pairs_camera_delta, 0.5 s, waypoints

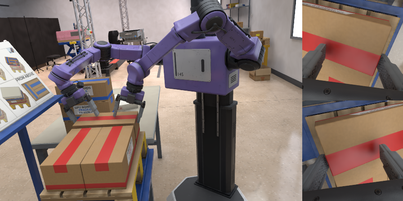R -283 75 1029, 44 85 28, 90 -40 -19, 94. L -104 68 1016, -26 91 33, 97 26 3, 94. Base. Camera 565, -9 -94 -32

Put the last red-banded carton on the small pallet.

R: position x=+14 y=+12 z=+0 rotation rx=-0.6 ry=+0.1 rz=-2.3 | L: position x=-8 y=+10 z=+0 rotation rx=+0.1 ry=-1.4 rz=+2.4 | base forward=+0 left=+0 turn_left=+0.0
